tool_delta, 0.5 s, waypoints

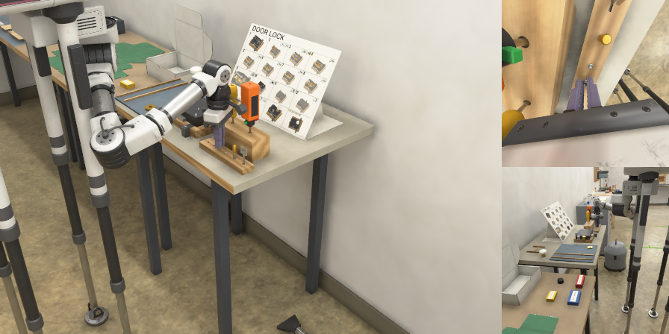R -98 769 1434, 0 100 0, -36 0 -93, 8. Base. Camera 1691, 0 51 86, 100 0 0

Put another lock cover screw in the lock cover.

R490489386499499497492 B500500500
